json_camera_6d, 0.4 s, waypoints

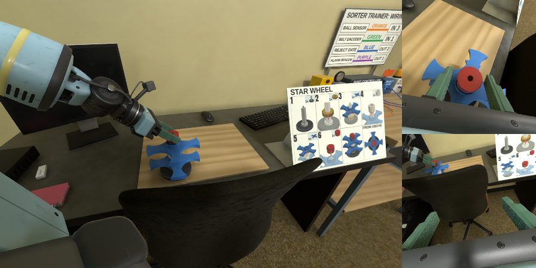R 266 133 75, -26 -8 96, 95 -16 25, 110. L -90 1 507, 65 40 65, 47 46 -75, 56. Base. Head 44 32. Camera 428, 0 -85 -53
{"right": {"position": [0.266, 0.133, 0.075], "rotation": [-0.137, -0.983, -0.122, 0.955, -0.164, 0.249], "gripper": 0.110}, "left": {"position": [-0.090, 0.001, 0.507], "rotation": [0.602, -0.790, -0.114, 0.465, 0.463, -0.754], "gripper": 0.056}, "base": [0.000, 0.000, 0.000], "head": [0.774, 0.561]}

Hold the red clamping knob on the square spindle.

{"right": {"position": [0.267, 0.133, 0.075], "rotation": [-0.137, -0.983, -0.122, 0.955, -0.164, 0.249], "gripper": 0.110}, "left": {"position": [-0.088, 0.003, 0.509], "rotation": [0.668, -0.733, 0.131, 0.574, 0.395, -0.717], "gripper": 0.056}, "base": [0.000, 0.000, 0.000], "head": [0.774, 0.561]}
